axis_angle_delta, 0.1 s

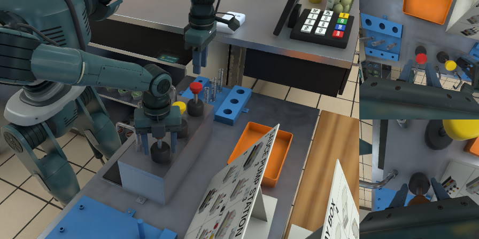R 454 -99 956, 1 -1 -100, 85 53 0, 60. L 462 131 1084, -1 -1 -100, 2 -100 1, 34. Base. Camera 790 -630 1567, -36 69 -63, 89 45 -1

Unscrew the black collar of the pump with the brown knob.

right position: 0.0 0.1 0.0; rotation: 0.01 -0.01 -1.00 17.8
left position: 0.0 0.0 0.0
base: 0.0 0.0 0.0
